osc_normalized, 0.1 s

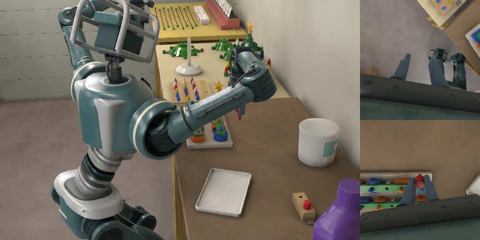R 457 -125 130, 0 0 -100, -35 -94 0, 20. L 379 443 283, -1 0 -100, 0 -100 0, 40. Base. Camera -617 -1249 862, 52 73 -45, 81 -59 -1

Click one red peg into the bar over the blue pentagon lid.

[0.003, 0.139, -0.009, 0.000, 0.000, 0.000, 1.00, 0.000, 0.000, 0.000, 0.000, 0.000, 0.000, 0.27, 0.000, 0.000, 0.000]
